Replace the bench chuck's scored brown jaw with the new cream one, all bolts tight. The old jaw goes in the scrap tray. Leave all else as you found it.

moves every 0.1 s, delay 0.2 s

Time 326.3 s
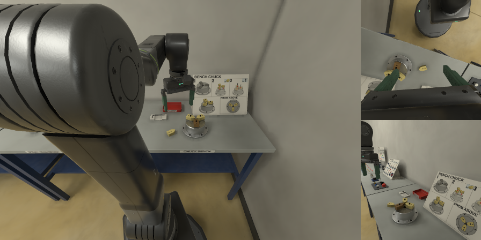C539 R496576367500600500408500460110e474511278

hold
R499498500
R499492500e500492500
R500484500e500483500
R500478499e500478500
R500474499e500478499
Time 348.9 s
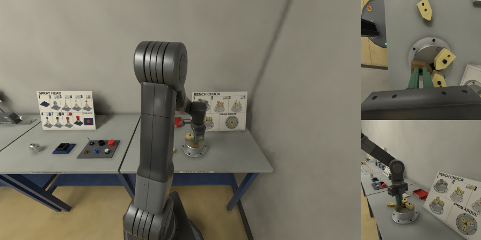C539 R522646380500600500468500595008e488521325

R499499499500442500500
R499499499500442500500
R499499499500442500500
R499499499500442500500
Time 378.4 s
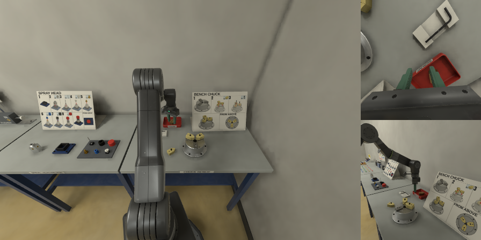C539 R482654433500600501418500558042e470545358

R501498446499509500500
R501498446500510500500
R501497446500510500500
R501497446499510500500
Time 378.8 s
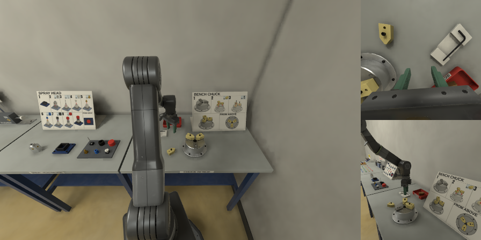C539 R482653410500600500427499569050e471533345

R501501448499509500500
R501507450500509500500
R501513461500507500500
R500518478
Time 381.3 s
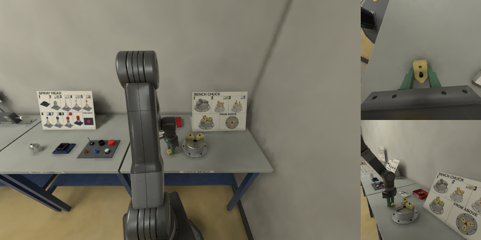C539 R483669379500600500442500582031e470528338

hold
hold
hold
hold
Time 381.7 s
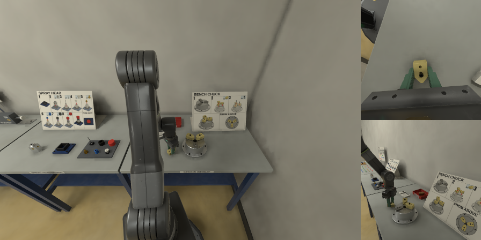C539 R483669379500600500442499582031e470528338

hold
R500500500
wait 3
R500487499
R500473499
R499462499
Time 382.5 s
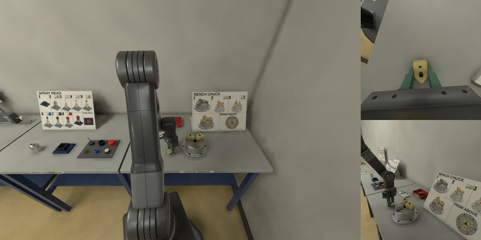C539 R483669379500600500442500582031e470528338

R499457499
R500455499
R501455499
R501454499499499500500
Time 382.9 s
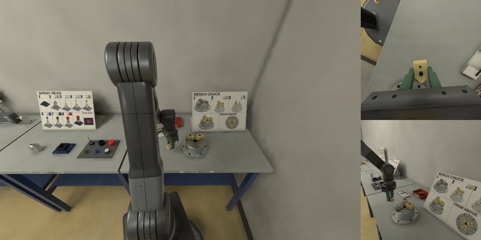C539 R483654379500600501442499582031e471521325

R504454499499497500500
R513455500500491500500
R524458501500483500500
R537469501500474500500
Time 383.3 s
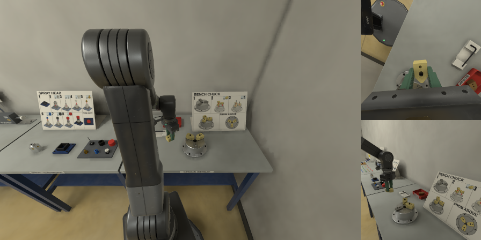C539 R484634379500600500440500580031e473515310

R546481501500467499500
R552494502500463499500
R552506502500463499500
R546521501500467499500
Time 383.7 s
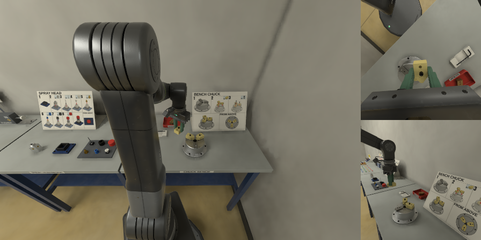C539 R499620380499600500416499554031e476514304

R537532501500473499500
R524542500500483499500
R512545500500491499500
R503539500
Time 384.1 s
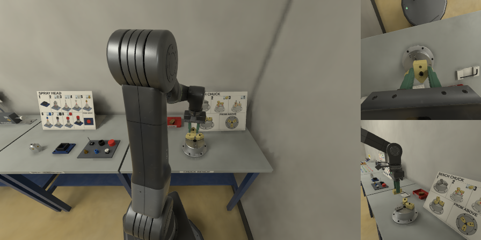C539 R518628380499600500400499508031e483516313

R500529499
R499516498
hold
hold
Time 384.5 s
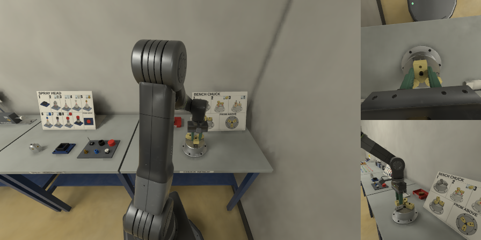C539 R522644381500600500400500500031e487521324

hold
hold
R499501499501500500500
R500503499
R500504499
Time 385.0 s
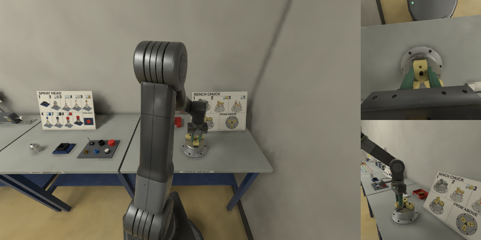C539 R522646380500600500400500500031e488521324

R499504499
R499504499
R499505499501500500500
R499505499
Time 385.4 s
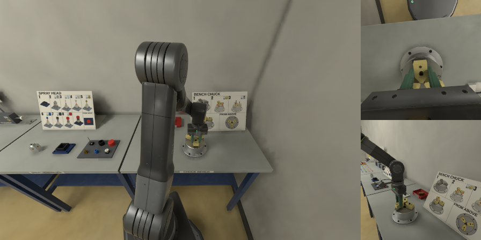C539 R522648380500600501400500500031e488522325

R499504499
hold
R499499499
hold
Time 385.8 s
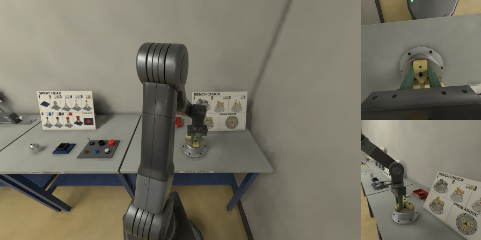C539 R522650380500600501400500500031e488522327

hold
hold
hold
hold
R499500499500500500510
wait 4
R500499499
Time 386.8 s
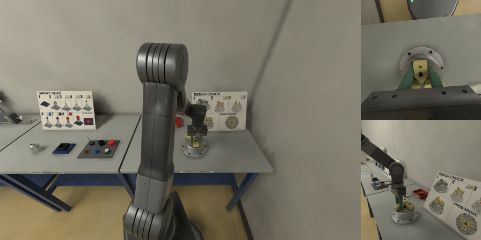C539 R522650380500600501400500500042e488522326

hold
R499495499
R499490499
R499489500500496500500
R500491500500491500500
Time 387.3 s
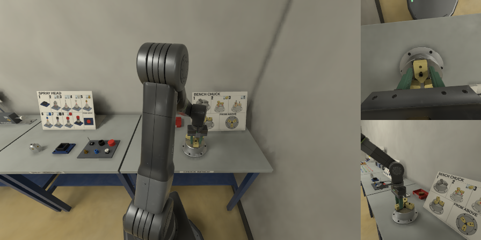C539 R522649380500600501400500500041e488522326

R500495499500480500500
R499498499500468500477
R499500499500458500500
R499500499500453499500
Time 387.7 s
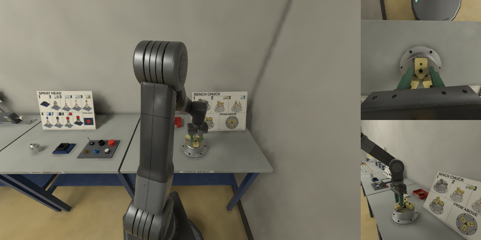C539 R522646380500600501401500484041e488521324

R500500499500452499500
R499499500500451499500
R499499500500451500500
R499499499500451500500
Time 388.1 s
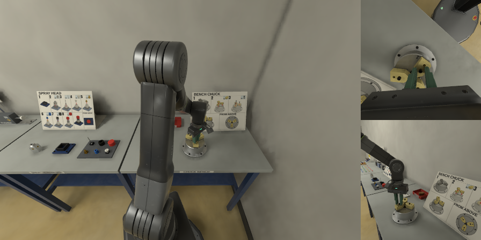C539 R522646380500600501432500426018e488521324

R500500499500451499500
R500500499500451499500
R499500499500452500500
R499499499500455500500
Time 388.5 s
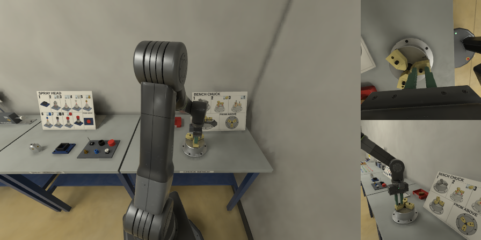C539 R522646380500600500500500400018e488521324

R499499499500464500500
R499499499500474500500
R499500499500486500500
hold
